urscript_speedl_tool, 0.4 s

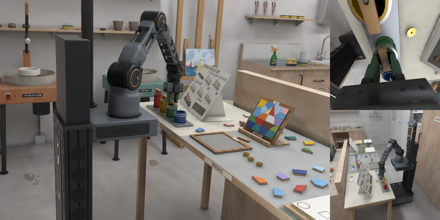R 68 474 1924, 0 100 -1, 91 0 40, 26. Base. Camera 1426, 1 27 96, 100 -5 0

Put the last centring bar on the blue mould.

speedl(in_tool([-0.118, 0.047, -0.050, 0.02, 0.00, -0.05]), a=5)
rq_move(168)
set_base([0.000, 0.000, 0.000])
